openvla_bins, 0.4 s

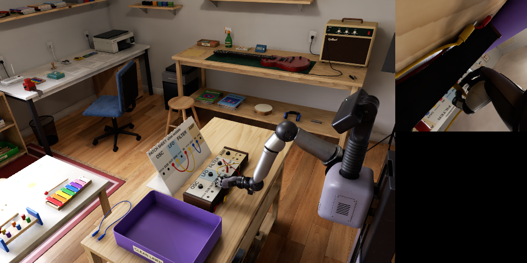R 108 233 1513, -47 -32 82, -87 35 -36, 3, tips 13 28 90, 15 49 93, 5 38 52, -9 37 47. Base. Camera 1068, -4 -85 -52

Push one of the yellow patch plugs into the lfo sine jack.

128 128 128 128 128 128 29 128 124 128 127 133 127 128 126 133 128 127 132 128 128 128
